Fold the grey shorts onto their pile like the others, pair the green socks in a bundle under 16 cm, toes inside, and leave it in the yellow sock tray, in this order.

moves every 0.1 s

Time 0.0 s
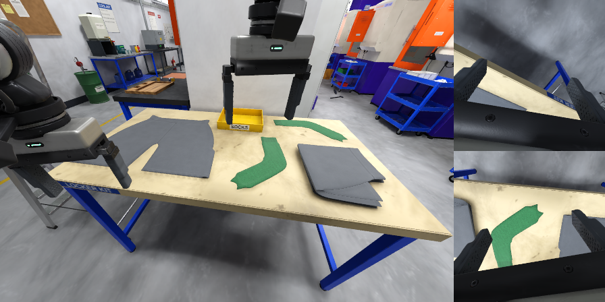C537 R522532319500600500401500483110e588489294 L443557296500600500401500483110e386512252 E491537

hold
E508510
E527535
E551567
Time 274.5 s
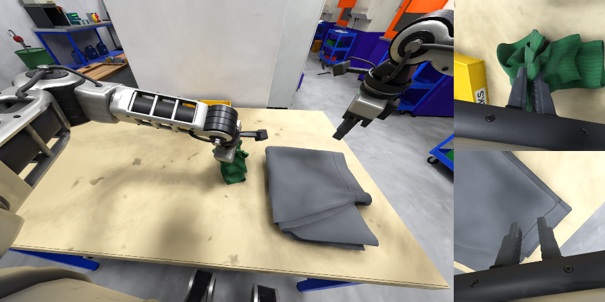C545 R582564332502598517566486574023e622516263 L510589341514584552477554419008e431530315 E511545

L499500506506497498500
L499500506505497499500
L499499505505497499500
L499498505506497499500
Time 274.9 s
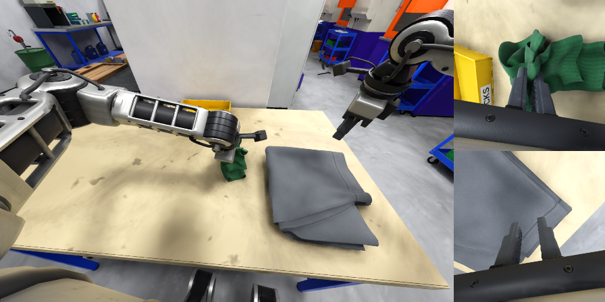C545 R582564332502598517566486574023e622516263 L510589344513580559482560422008e432531315 E511545

L500498505506498498500
L500499506506498498500
L499499506506497499500
L499499505506497499500e504499501
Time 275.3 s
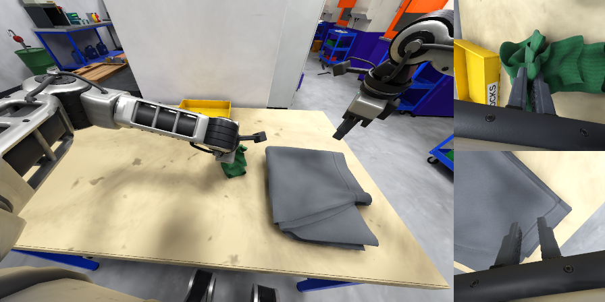C545 R582564332502598517566486574023e622516263 L510588346512574566486567427008e432532315 E511545

L499499505505498499500
L499499504505498499500
L499499503504498499500
L500500502
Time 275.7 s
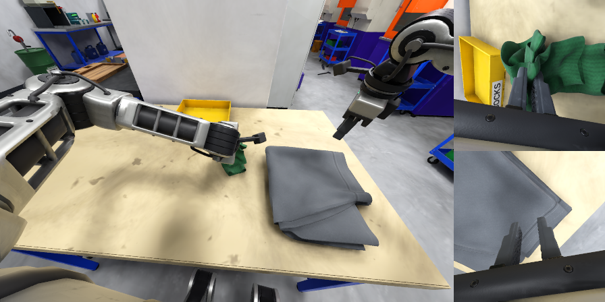C545 R582563332502598517566486574023e622516263 L509588348512570571489572431008e433532315 E511545

hold
L500500501501500500500
hold
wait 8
L500501499
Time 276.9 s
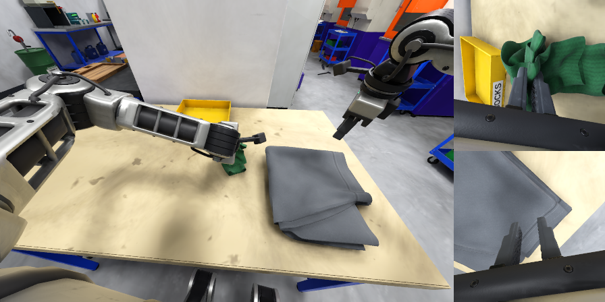C545 R582563332502598517566486574023e622516263 L509588348512569571489572432008e433532315 E511545

L500502499500499500500
L500504499501498500500
L500505498501498499500
L500506497501498499500
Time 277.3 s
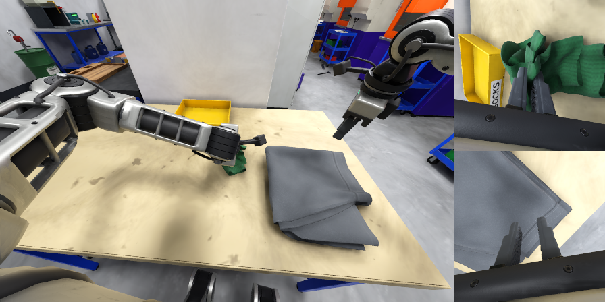C545 R582563332502598517566486574023e622516263 L509589347510569572491573432008e434533315 E511545

L500506497502498500500
L500506497502497500500
L499506496
L499506496501498500500
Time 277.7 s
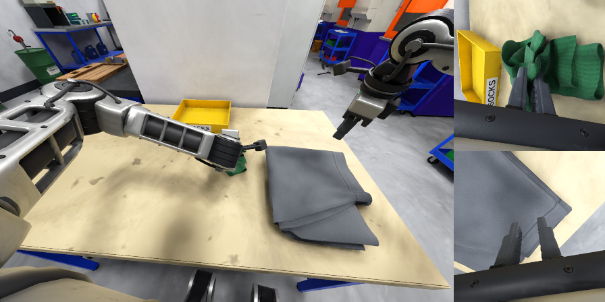C545 R582563332502598517566486574023e622516263 L509592346508567574493574433008e436536316 E511545

L500505495501498500500
L500505494501498500500
L500505494501498500500
L500505494501498499500
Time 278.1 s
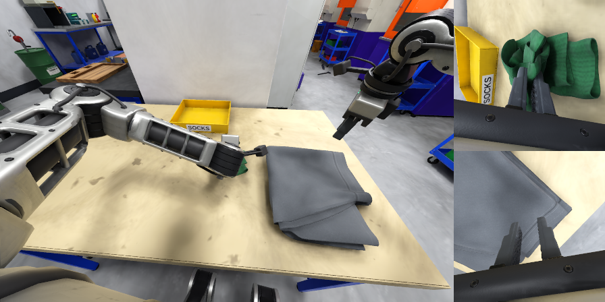C545 R582563332502598517566486574023e622516263 L509594344506566575495575434008e438538316 E511545

L500504493501498499500
L499503493501498500500
L500503493
L500503493
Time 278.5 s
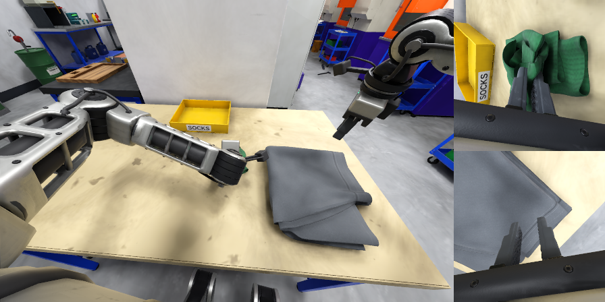C545 R582563332502598517566486574023e622516263 L509596341504565576496576435008e439540316 E511545

L499503493
L499502493
L500501493
L500501493
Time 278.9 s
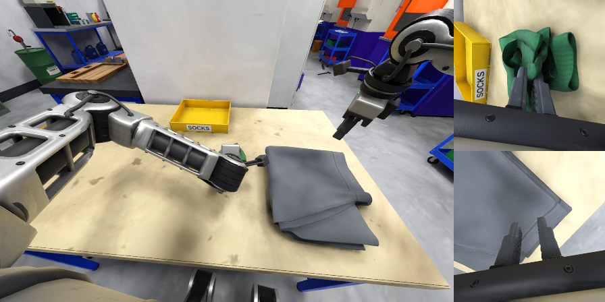C545 R582563332502598517566486574023e622516263 L509596338504566575497576435008e440541316 E511545

L499501494
L499501495
L500500497
hold
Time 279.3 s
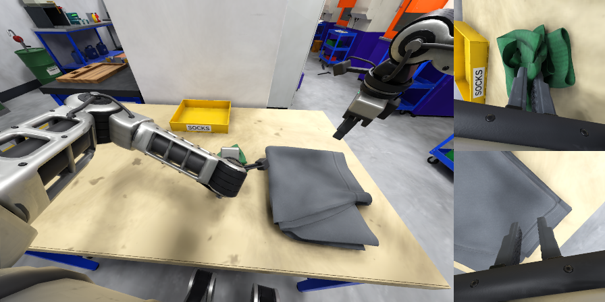C545 R582563332502598517566486574023e622516263 L509597335504565575496576435008e440541316 E511545

hold
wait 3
L500501498
L500502496
L500502495e503497501
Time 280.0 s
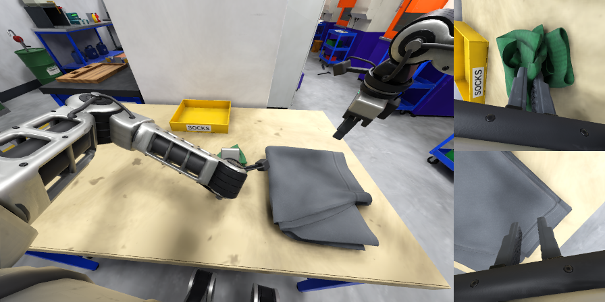C545 R582563332502598517566486574023e622516263 L509597335504565575497576435008e441542316 E511545

L500502495e504493502
L500502496e505492502
L500502497e505496501
L500501498e503496501
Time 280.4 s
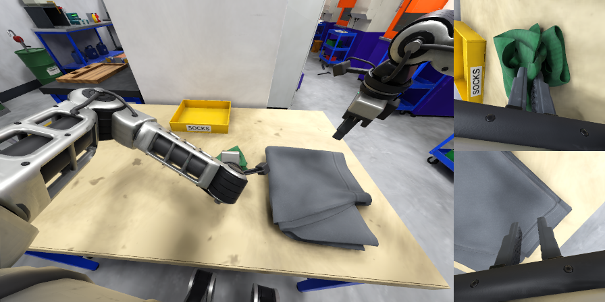C545 R582564332502598517566486574023e622516263 L509598333504565575497576435008e443539317 E511545

Le502499500
hold
hold
hold
hold
